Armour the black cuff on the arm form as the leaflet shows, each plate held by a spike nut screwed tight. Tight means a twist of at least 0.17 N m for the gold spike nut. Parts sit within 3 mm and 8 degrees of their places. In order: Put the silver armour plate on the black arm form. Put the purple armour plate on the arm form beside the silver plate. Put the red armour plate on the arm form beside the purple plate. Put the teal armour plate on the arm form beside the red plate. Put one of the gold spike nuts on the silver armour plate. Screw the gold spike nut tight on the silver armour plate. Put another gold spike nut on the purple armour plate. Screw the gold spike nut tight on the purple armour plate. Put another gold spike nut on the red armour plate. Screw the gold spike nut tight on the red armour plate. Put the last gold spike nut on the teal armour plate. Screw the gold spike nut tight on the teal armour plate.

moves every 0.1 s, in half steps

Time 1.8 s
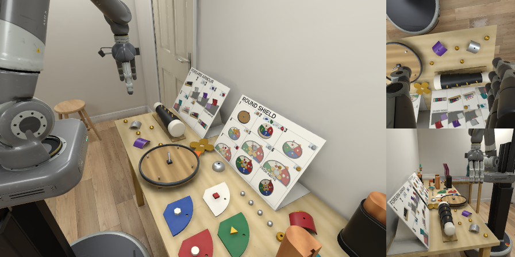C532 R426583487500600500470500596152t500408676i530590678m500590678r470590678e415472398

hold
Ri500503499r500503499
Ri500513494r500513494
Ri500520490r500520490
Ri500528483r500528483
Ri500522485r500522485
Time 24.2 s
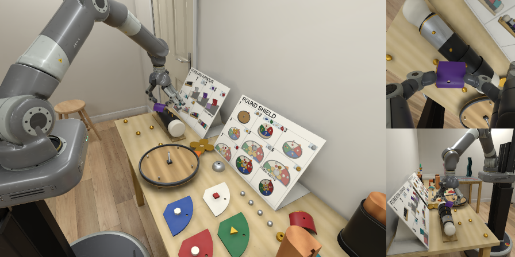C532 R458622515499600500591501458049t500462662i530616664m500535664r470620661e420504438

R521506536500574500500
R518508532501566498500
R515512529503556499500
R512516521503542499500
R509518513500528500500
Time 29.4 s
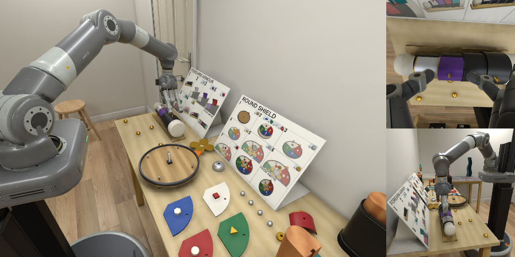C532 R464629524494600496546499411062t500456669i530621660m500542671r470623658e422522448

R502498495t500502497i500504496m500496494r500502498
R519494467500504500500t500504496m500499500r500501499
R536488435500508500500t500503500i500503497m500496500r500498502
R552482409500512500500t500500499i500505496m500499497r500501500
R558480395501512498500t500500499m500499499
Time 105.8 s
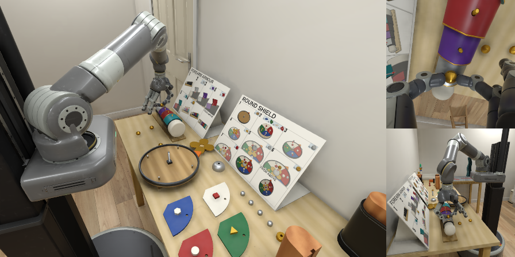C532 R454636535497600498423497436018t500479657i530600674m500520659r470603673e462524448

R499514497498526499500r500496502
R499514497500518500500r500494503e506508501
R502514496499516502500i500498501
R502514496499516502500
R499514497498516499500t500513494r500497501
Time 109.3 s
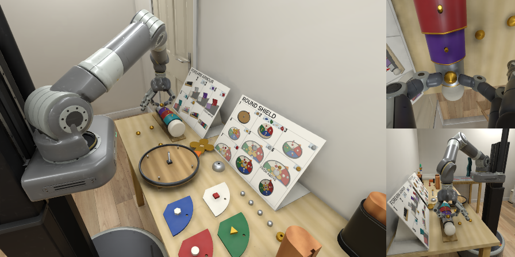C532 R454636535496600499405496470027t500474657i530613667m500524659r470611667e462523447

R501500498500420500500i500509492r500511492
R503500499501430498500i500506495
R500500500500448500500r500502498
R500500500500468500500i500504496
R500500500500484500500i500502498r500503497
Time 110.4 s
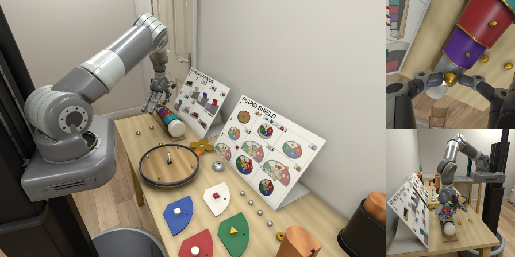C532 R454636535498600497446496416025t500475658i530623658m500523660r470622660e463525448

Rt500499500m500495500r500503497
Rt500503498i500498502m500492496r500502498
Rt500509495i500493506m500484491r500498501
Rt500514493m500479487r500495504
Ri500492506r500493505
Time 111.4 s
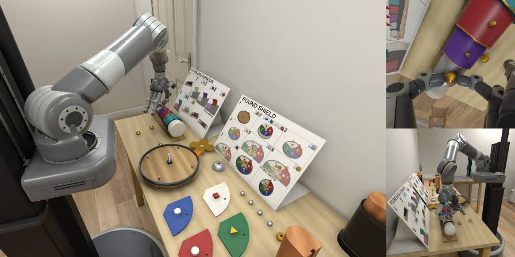C532 R454636535498600497445496416017t500478657i530606670m500519659r470604673e463525448

R500506500500516500500t500513493i500492505
R500508500500526500500i500492504
R500510500500536500500
R501512498500542500500
R501512498500542500500t500513494i500497501
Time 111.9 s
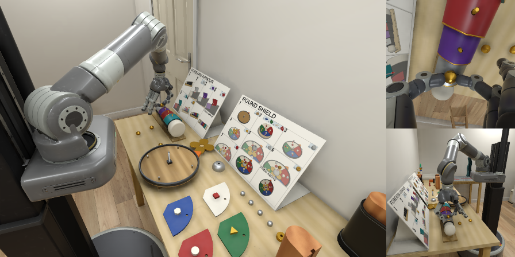C532 R453636536497600499423497436017t500478656i530597675m500519659r470603673e462525448

R503512497498542499500
R504510495497544501500
R502510496499544502500e505502498
R502512495500542500500e505500498
R502512495500542500500
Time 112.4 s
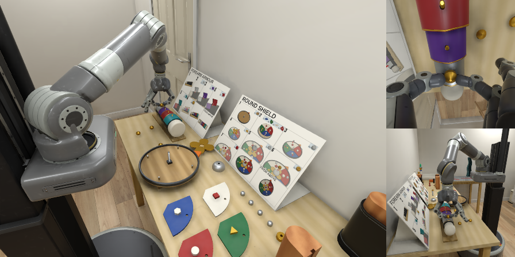C532 R454636536497600500406497467017t500479656i530595676m500519659r470603673e461524448

R502510495497544501500
R502510490497542501500
R502510490500540500500
R501510492500526500500
hold
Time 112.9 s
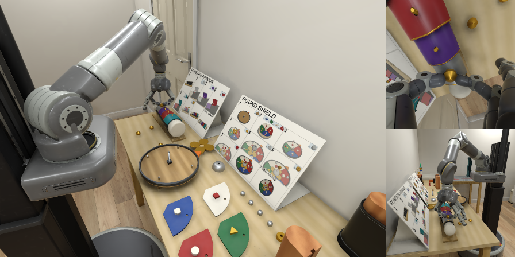C532 R454636537497600501400497500016t500479656i530595676m500518659r470603673e460522448

hold
R500506489t500509496m500483492r500504498
R500500489t500503499m500494498r500501499
R500498489t500499500m500501500r500501500
R500498489t500498500m500502500r500499501
R501498492t500497499m500502499
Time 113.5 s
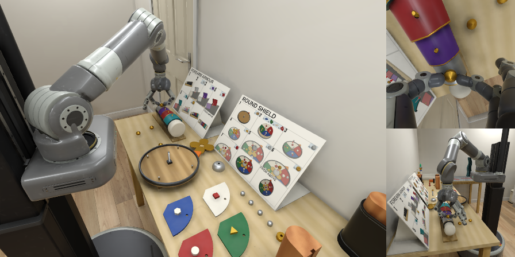C532 R454636536497600500400497500020t500477657i530595676m500520660r470604673e460522448

R500498496t500496499m500503499
Rt500492501i500514493m500507500r500510493
R500498500t500494501i500520489m500508500r500515489
Ri500522486m500505501r500512491
Rt500498501i500515489r500511491
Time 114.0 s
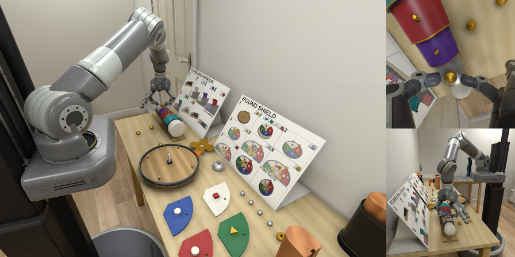C532 R454636535497600500400497501034t500471657i530610668m500528659r470614666e460521447

R498494499500502500500i500510492r500508493
R496464494500508500500i500506495r500507494
R493438486500516500500i500504497
R483454464500540500500
R471492443499562502500i500501499
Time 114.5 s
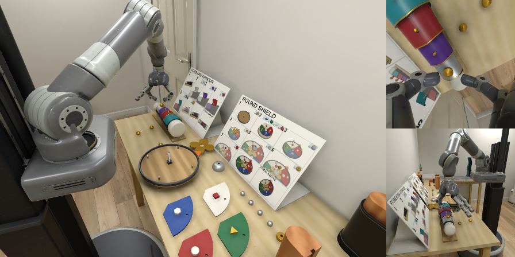C532 R452626531497600501402497518037t500469658i530625657m500529660r470624657e459512443

R466532434499572502500e469448482
R467560432500576500500e446458498
R468570440500570500500i500503497e454478505
R473568448500560500500e470494508
R481554459500546500500e480500511
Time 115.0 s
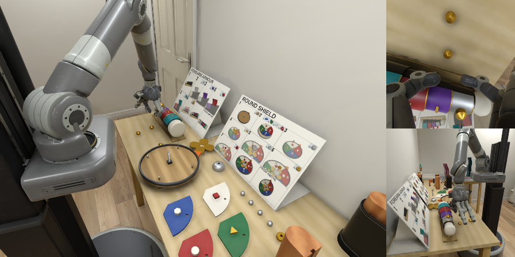C532 R443641515498600503434496575037t500469658i530622660m500529660r470624657e449503442

R486538472500532500500e483500508
R491520485499518502500e491502505
hold
R500500500
hold
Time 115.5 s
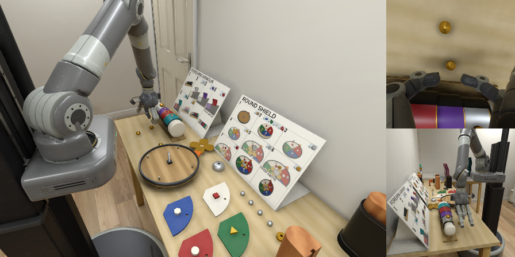C532 R441647511498600503447496585037t500469658i530622659m500529660r470624657e447504443

R498502499
R497524501
R497548503503498499500
R498556504
R499548502
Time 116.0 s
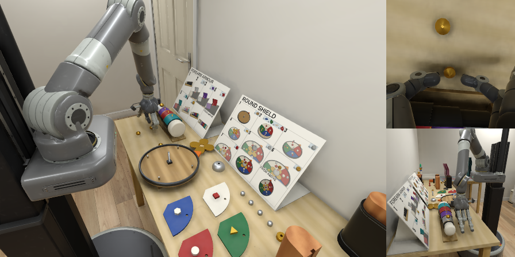C532 R441657511498600504446496584037t500469658i530622659m500529660r470624657e447509447

R500534500
R499522497
R500510500
R500504500
hold
hold
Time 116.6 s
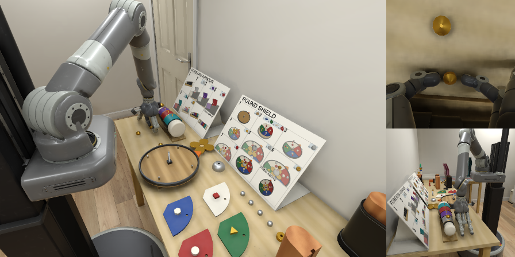C532 R440661511498600504446496584036t500469657i530622659m500529660r470624657e447513449

Rt500504500i500503497m500495500
hold
Rm500495500
Rt500503501i500503497m500495500
Rm500495500
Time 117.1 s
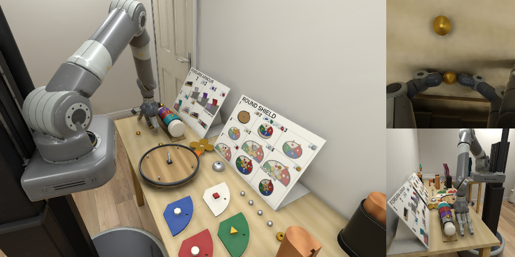C532 R441661511498600504446496584027t500473657i530621660m500523660r470624657e446513449

Rt500503501m500495500
Rt500503500m500495500
Rt500501500m500500501
Ri500503497m500498499r500499501
Rt500502499i500499501m500495497r500494505
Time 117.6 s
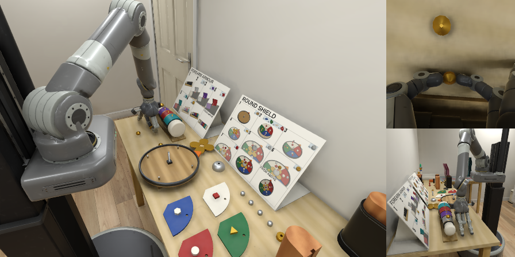C532 R441661511498600504446496584022t500474658i530621660m500520661r470624657e446513449

Ri500495504r500493506
Rt500504499i500492506m500494497r500492506
Ri500492506m500494498r500492506
Ri500492506r500492506
Ri500492505r500492505
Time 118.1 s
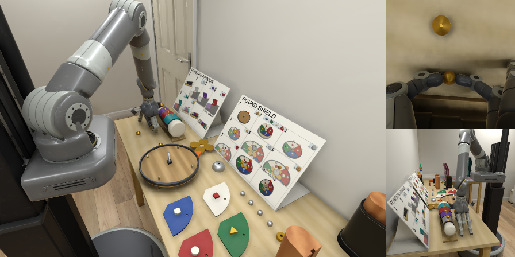C532 R440661511498600504446495584020t500475657i530613667m500518660r470612667e447513449

Ri500494504r500492505
Ri500496503r500492505
R502500496i500493504r500492505
R502492496i500495503r500492505
R502476496i500497502r500492505
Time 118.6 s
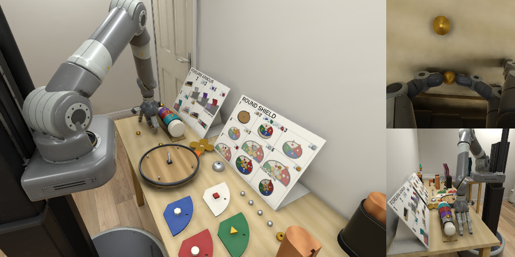C532 R441659511498600505446495584020t500475658i530606671m500518660r470604672e447512448

R501454498i500495503r500492504
R502426501498494499500
R505400502498480499500i500498501
R514392508498460499500i500498501r500497501
R522408514497438501500
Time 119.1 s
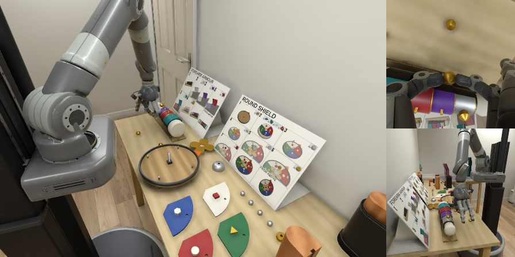C532 R442636512498600504428496570020t500475658i530603673m500518660r470596676e448500439

R527434519497426501500
R529458518500422500500
R528472517500420500500
R528482517498420499500
R527492519498422499500
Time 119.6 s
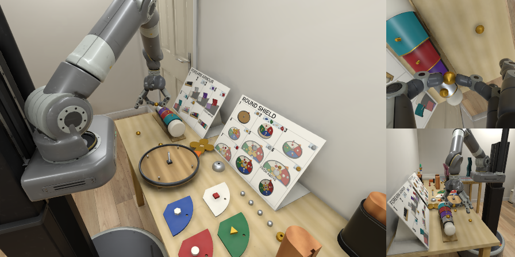C532 R450626517496600500400496501020t500475658i530602674m500518660r470595676e458501435

R527498519500422500500
R528500517500422500500
R526504516500422500500
R523506517500428500500
R519506515500438500500
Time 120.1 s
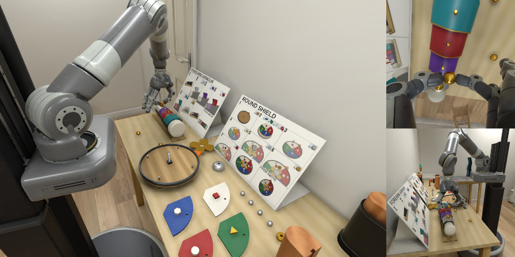C532 R456627522497600497421496438020t500475658i530602674m500518660r470595676e465509437

R517506510500448500500
R514506508500460500500
R508506506501474498500
R504502502501488498500
hold
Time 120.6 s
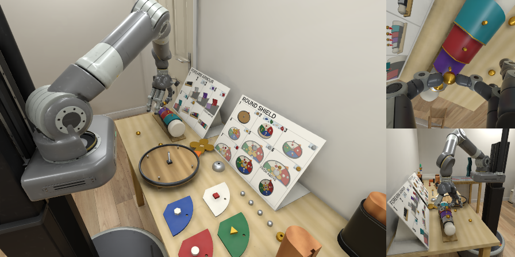C532 R460628524498600496446496416020t500475658i530602674m500518660r470595676e466513439

hold
hold
R502510496502500501500
R502520495
R504520495
R501514498
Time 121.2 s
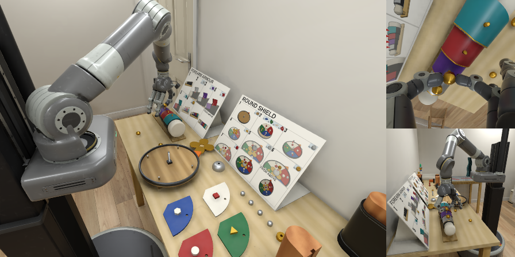C532 R460632523498600497446496416020t500475658i530602674m500518660r470595676e467514439

hold
hold
hold
hold
R501506498
R501510498
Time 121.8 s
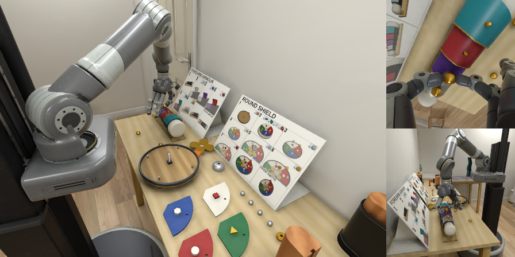C532 R460633523498600497446496416020t500475658i530602674m500518660r470595676e468515439

R500510500
R500508500500502500500
R501506498500514500500
R503502499500526500500
R501502498500530500500
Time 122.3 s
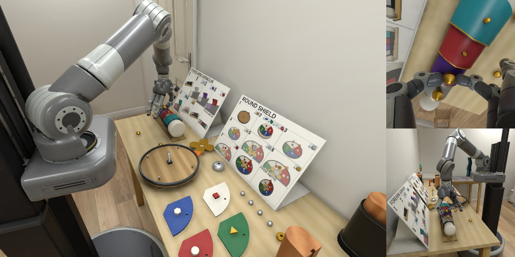C532 R460635523498600497438496422020t500475657i530602674m500518660r470595676e467515440

R501502498500534500500
R501500498499534502500
R500500500499534502500
R500502500500536500500
R501500498500532500500
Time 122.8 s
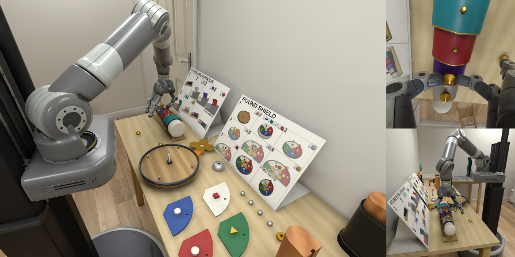C532 R460635523496600498416496446020t500475657i530602674m500518660r470595676e466514440

R501500498500520500500
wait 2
Rt500502499i500499500m500496498
Rt500501500m500498500
Rt500499500i500501500m500501500
Rt500498500m500502500
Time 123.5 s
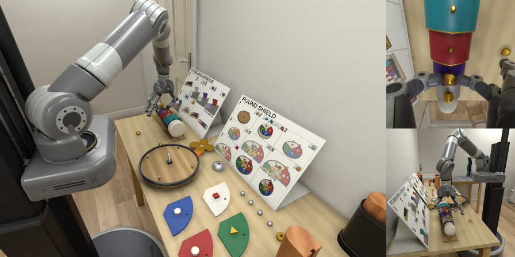C532 R460635523496600498411496454022t500474658i530602673m500520660r470595676e465514440

Rt500497500m500503500
Ri500499500
Rt500499500
Rt500501500i500509494m500502500r500512494
Ri500514491r500520489
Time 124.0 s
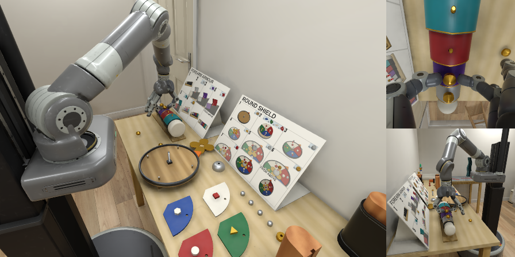C532 R460635523496600498411496454027t500473657i530606671m500523660r470601673e466514440

Ri500515490r500520488
Ri500513490r500516489
R500500500i500510492r500511491
hold
R503500499r500504497
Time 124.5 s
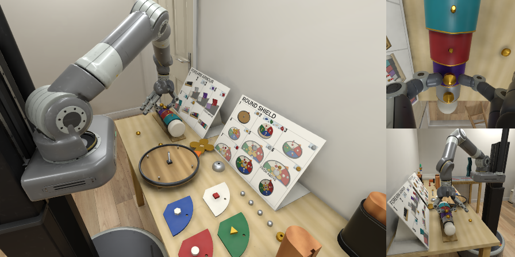C532 R460635523496600498411496454027t500473657i530623659m500524661r470622659e466514440

R515498496502500496500i500501499r500503498
R527496494503500493500i500501499
R517496506
R504498521i500502498m500498499
R497500536
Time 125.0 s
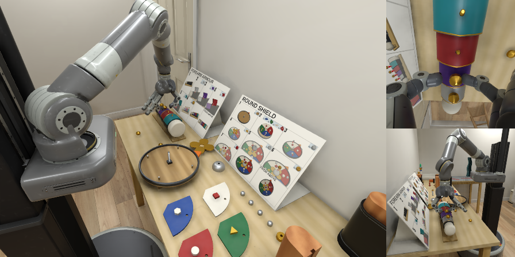C532 R463635524499600500411499454034t500473657i530623659m500531662r470625657e465514440

R492500538m500492497
R467500509i500503497m500490496
R444500477m500490496
R468498464m500497499
R507498466t500501500m500501501
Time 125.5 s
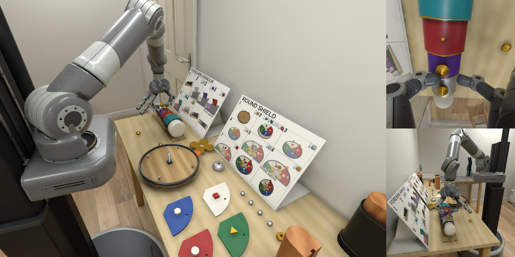C532 R455634525500600501412501453028t500469659i530622659m500521659r470625657e462512441

R518504455t500505499
R513504451t500508498m500502501
R529502484t500510497
R553500524t500509497
R535502535t500504498
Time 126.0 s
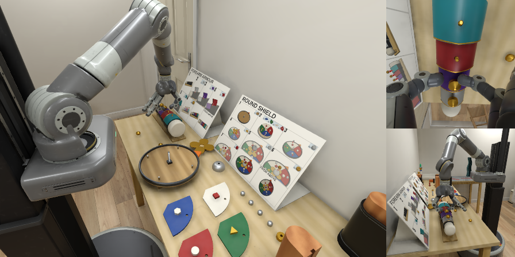C532 R465635521499600499411499454026t500476657i530622659m500526661r470624657e466512438

R495500531t500499500m500501500
R481496542m500496499
R482500545m500492498
R466502511501502498500t500498501m500490497
R446498474m500491497
